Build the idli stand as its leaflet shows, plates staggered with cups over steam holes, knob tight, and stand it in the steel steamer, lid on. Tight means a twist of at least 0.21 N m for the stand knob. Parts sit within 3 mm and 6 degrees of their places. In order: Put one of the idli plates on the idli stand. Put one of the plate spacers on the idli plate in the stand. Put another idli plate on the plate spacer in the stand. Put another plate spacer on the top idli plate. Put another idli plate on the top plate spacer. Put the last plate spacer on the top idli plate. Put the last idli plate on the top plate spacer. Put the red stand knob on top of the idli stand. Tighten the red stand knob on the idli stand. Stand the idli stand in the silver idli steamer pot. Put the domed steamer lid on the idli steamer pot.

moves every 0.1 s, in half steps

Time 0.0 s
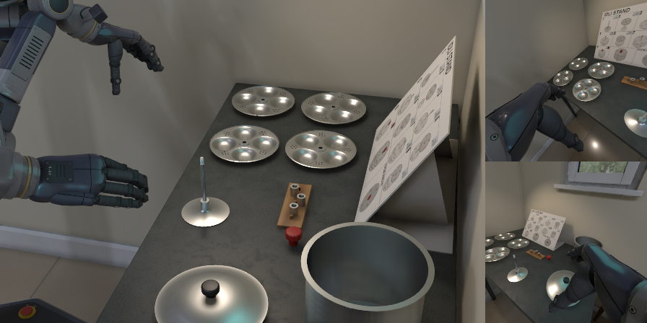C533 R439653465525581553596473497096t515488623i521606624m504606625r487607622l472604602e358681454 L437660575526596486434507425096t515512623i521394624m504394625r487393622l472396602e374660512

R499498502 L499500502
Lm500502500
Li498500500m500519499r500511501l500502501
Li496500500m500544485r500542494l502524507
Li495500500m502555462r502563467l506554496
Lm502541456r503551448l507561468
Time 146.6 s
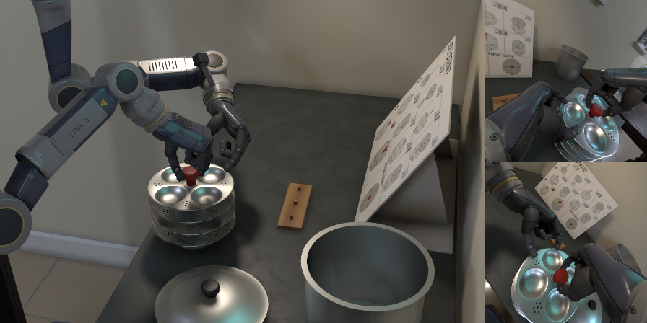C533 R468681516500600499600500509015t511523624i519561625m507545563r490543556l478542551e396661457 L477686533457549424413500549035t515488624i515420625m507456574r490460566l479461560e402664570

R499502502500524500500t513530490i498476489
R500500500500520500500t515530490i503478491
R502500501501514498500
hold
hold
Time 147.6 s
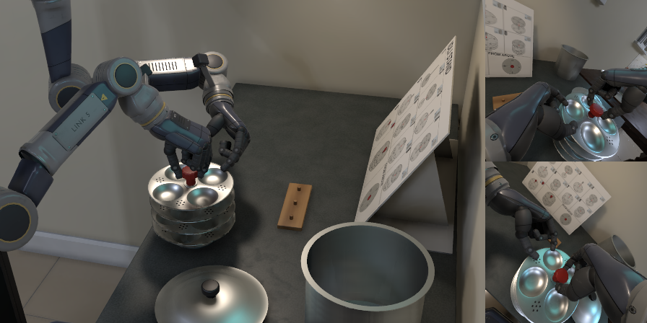C533 R468681516500600500600500498016t518522625i517561625m507545563r490543556l478542551e398661459 L477686533457550424413500550021t518478623i516427625m507456571r490460563l479461557e402664570

Lt498500500m500500497r500500497
Lm500500497r500500497l500500498
R498500499500500500500t508530489i502479491 Lm500500497r500499497l500500498
Lm500500497l500499498
Lm500500497
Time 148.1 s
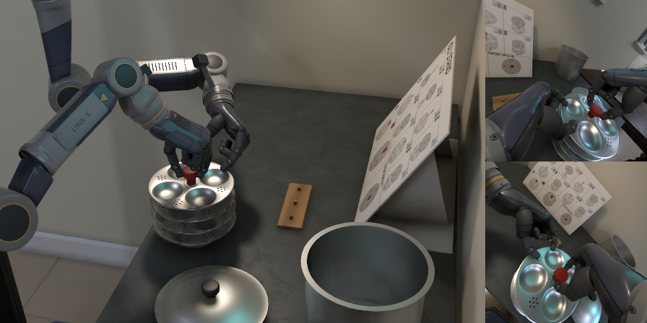C533 R468681516500600500600500499015t520523624i515561625m507545563r490543556l478542551e398661459 L477686533457550424413500550020t518477623i516427624m507456566r491459559l479460553e402664570

Lr499499499l500499499
Rt504520495i502486495 Lt498504501i500498501l500499499
Rt501505499i501497499 Lt497505501i499497501m500500501l500499500
Rt500499500i500501500 Lt497506501i499496501m500500502r500499501l500500501
Rt500498500i500502500 Lt497506500m500500503r500500503l501501502
Rt500497500i499503500 Li500496500m500500504r500500503l501501503
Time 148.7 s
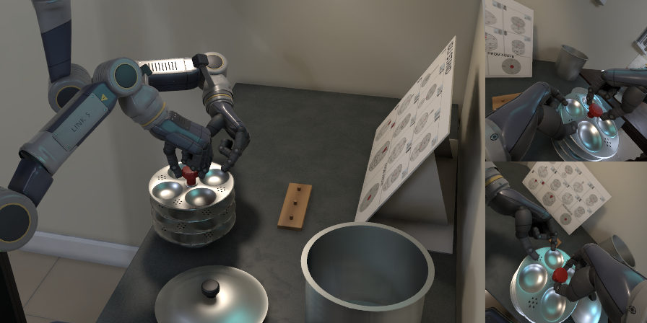C533 R468681516500600500600500498019t520520625i516563625m507545563r490543556l478542551e398661459 L477686532457549424413501550025t518480624i515425625m507456567r490459559l478459554e402664570

Rt500496500i500507500m500500501r500500501l500500501 Lt497505500r500501503
Rt497495499i500509500m500499505r500499504l500498504 Lm500500503r500500503l500501502
Rt496498500m500500506r500497505l500499503 Ll500501502
Rt496502500m500500506r500498506l501498505 Li499498500m500500502r500500502
R497498501i500502500m500500506r500499503l500500503
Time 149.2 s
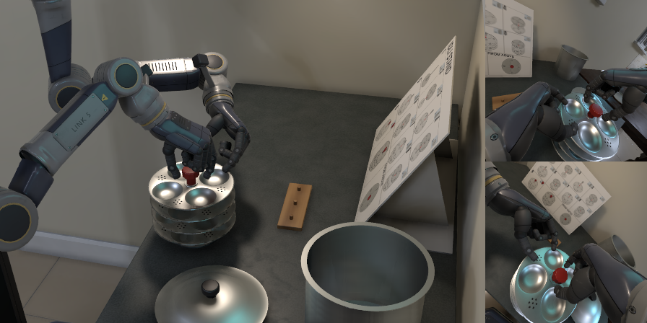C533 R468681516500600500600500498027t517516624i515572625m507544568r490541560l478540554e398661459 L477686532457549424413500550028t518482624i516423625m507456571r490459563l479461557e402664570

Rt499503500m500499505r500500502l500500503 Lm500500502
Rr500500502l500500502 Lr500500501l500500501
Lt497503500
Rr500500502l501500501
Rr500500502l501500501
R499500502500498500500m500500501
R496500510500492500500
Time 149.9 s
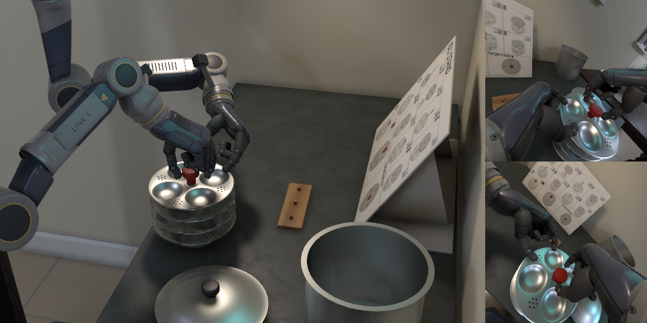C533 R468681516500600500600500499024t515519624i515574625m507543574r490540565l479540559e398661459 L477686532457549424413501550029t518483624i515423625m507456573r490459565l478461559e402664570

R496500514500482500500l500499501
R496498510500464500500
R496500502500442500500
R497500501500418500500
R497500501500402500500e505492465
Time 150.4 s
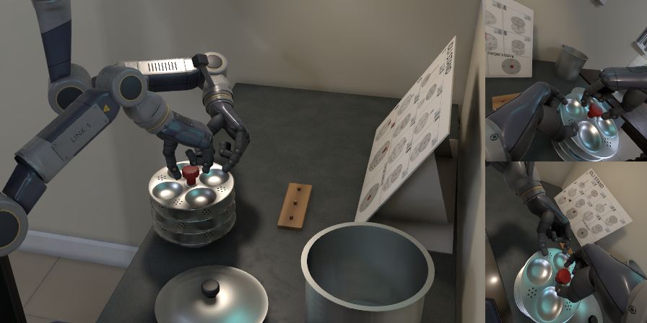C533 R467681519499600499591501542024t515519624i515574625m507543574r490540566l479539560e395661456 L477686532457549424413501550029t518484624i515422625m507456573r490459565l478461559e402664570

R498498499500396500500
R499498497502404501500
R500498500503424499500
R498498499503450499500
R497498501502474501500
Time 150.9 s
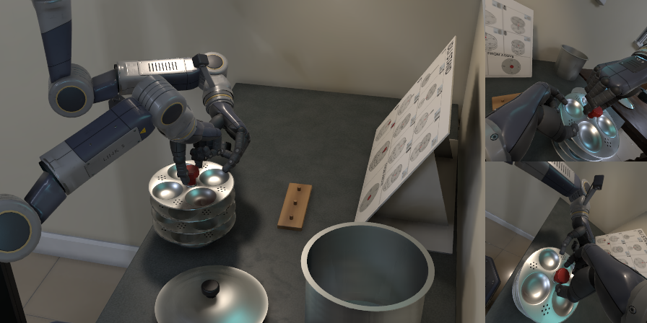C533 R468681519501600500537500593024t515519624i515574625m507543574r490540566l479539560e405655446 L477686532457549424413501550030t518484624i515423625m507456573r490459565l478461559e402664570

hold
hold
Rt500505500i500496500
R498500499
hold
